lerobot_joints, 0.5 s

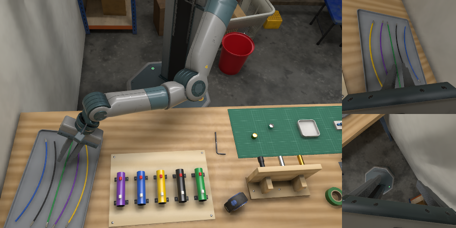R joints -27 126 27 139 109 -63 62, 392 -322 290, 0 0 -100, 0 -100 0, 128. L joints 44 13 -35 75 -153 70 63, 826 115 42, 56 -20 -80, 39 -79 48, 20. Torso joints 754. Camera 932 561 942, -46 -25 -85, -59 81 8
{"right_j1.pos": -26.8, "right_j2.pos": 126.4, "right_j3.pos": 26.9, "right_j4.pos": 139.5, "right_j5.pos": 108.6, "right_j6.pos": -63.1, "right_j7.pos": 62.0, "right_grip.pos": 100, "left_j1.pos": 43.8, "left_j2.pos": 13.2, "left_j3.pos": -35.1, "left_j4.pos": 75.4, "left_j5.pos": -153.0, "left_j6.pos": 69.7, "left_j7.pos": 63.3, "left_grip.pos": 16, "t1.pos": 753.6}

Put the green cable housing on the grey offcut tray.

{"right_j1.pos": -26.7, "right_j2.pos": 126.4, "right_j3.pos": 26.9, "right_j4.pos": 139.4, "right_j5.pos": 108.6, "right_j6.pos": -63.1, "right_j7.pos": 61.9, "right_grip.pos": 100, "left_j1.pos": 45.1, "left_j2.pos": 18.2, "left_j3.pos": -32.9, "left_j4.pos": 90.2, "left_j5.pos": -149.5, "left_j6.pos": 82.7, "left_j7.pos": 66.9, "left_grip.pos": 16, "t1.pos": 753.5}
